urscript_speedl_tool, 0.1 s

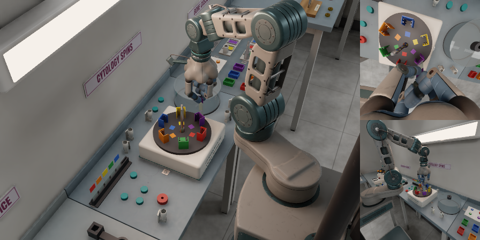R 59 857 991, 2 100 -2, 84 0 54, 0, tips 0 -8 156, -23 0 97, 0 8 155, 15 0 128. Base. Camera 1055, -1 69 72, 100 1 0

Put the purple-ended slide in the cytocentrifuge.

speedl(in_tool([0.002, 0.003, 0.045, 0.00, 0.00, 0.00]), a=5)
rq_move(255)
set_thumb([0.000, 0.000, 0.000])
set_index([0.000, 0.000, 0.000])
set_middle([0.000, 0.000, 0.000])
set_ring([0.000, 0.000, 0.000])
set_base([0.000, 0.000, 0.00])
